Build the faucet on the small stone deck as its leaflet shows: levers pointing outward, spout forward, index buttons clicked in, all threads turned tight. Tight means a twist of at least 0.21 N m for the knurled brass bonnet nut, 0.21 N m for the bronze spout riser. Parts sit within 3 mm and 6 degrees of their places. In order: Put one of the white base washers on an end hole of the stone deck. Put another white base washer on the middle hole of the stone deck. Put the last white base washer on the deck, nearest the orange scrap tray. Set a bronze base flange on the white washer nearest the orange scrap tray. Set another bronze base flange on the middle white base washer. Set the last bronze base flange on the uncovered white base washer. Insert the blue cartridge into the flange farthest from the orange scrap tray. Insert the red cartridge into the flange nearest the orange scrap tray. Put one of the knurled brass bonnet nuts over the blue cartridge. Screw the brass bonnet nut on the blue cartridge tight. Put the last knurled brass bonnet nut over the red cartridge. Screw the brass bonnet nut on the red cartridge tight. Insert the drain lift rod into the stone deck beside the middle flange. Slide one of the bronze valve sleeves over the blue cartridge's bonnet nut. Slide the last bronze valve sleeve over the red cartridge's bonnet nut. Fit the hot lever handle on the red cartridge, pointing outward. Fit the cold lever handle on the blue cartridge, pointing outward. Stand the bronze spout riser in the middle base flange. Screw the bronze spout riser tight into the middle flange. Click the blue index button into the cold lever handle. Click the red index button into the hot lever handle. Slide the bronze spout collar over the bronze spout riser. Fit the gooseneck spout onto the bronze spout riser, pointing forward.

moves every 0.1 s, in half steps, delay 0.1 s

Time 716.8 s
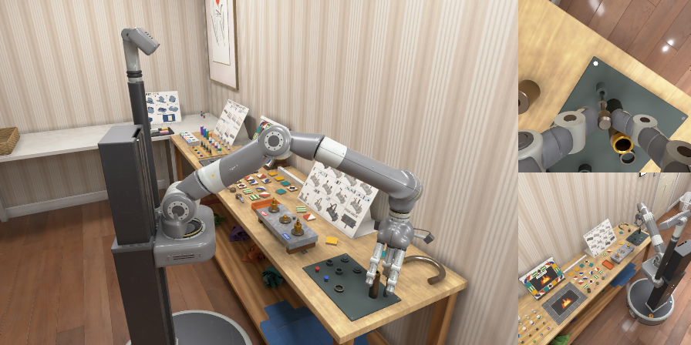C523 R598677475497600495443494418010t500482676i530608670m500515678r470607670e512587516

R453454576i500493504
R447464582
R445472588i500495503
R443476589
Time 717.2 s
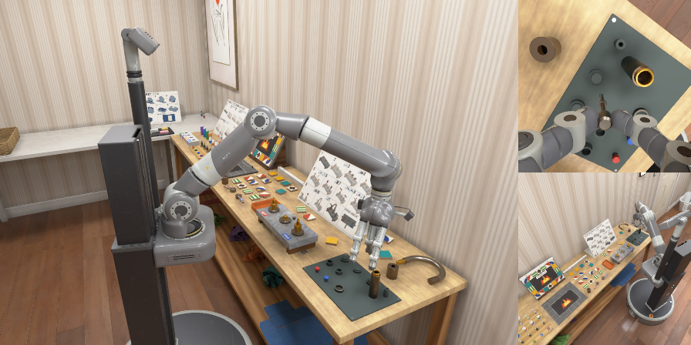C523 R588668492497600495443494418010t500482676i530601674m500515678r470600674e501574525

R443480589
R445484588
R445488588
R443494589
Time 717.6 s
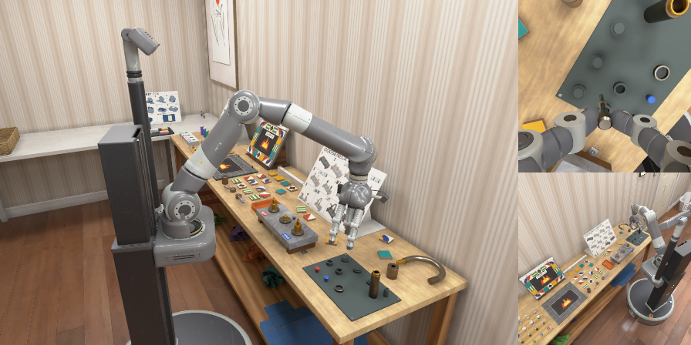C523 R575664512497600495443494418010t500482676i530599675m500515678r470600675e488563534

R443498592
R443498592501502501500
R443500589
R443502589
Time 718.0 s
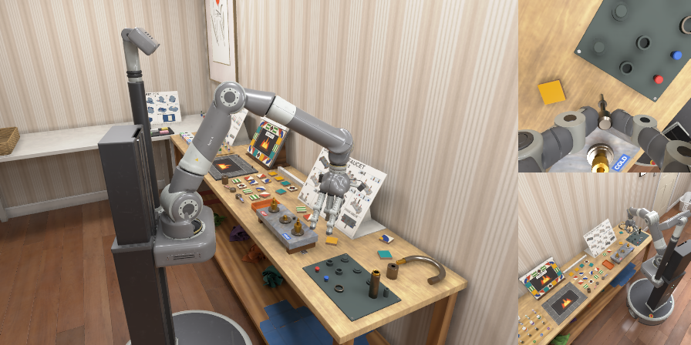C523 R563663532497600495442494419010t500482676i530599675m500515678r470600675e475556540

R445502590
R443502589
R445504588
R445506588
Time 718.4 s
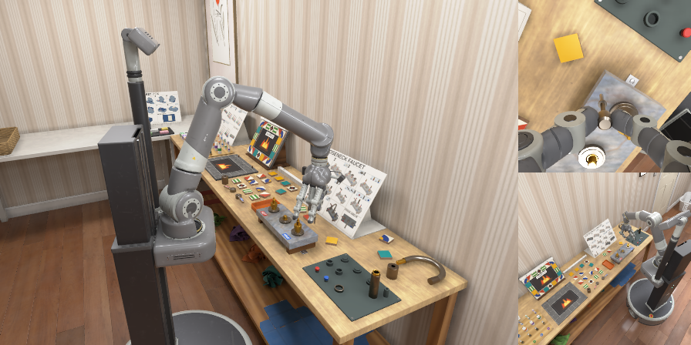C523 R550664552497600495442494419010t500482676i530599675m500515678r470600675e465552542

R443508589
R445508588
R455506573
R467504554
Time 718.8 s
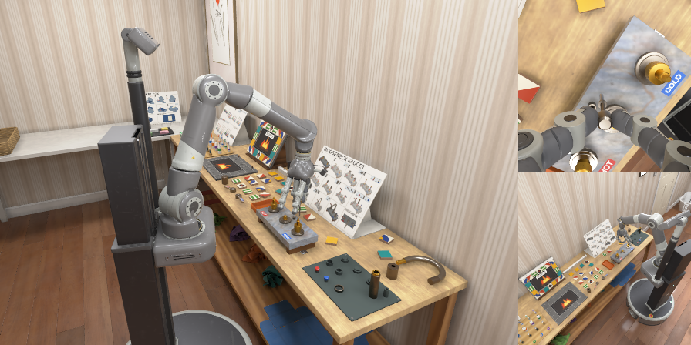C523 R538665571497600495442494419010t500482676i530599675m500515678r470600675e458551545

R482504529
hold
R500500500
hold
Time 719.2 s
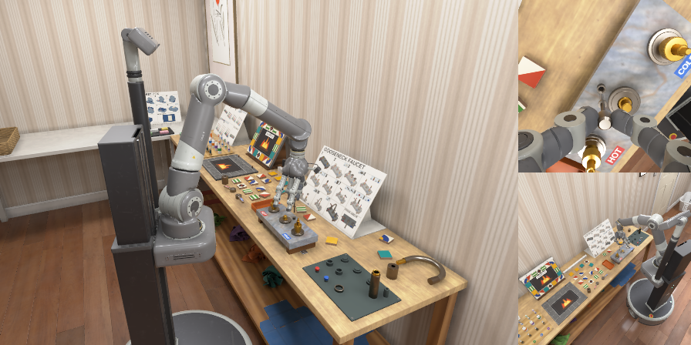C523 R534666576497600495442494419010t500482676i530599675m500515678r470600675e456551546

R500500500
R501508499499500501500
R501518499
R500522500
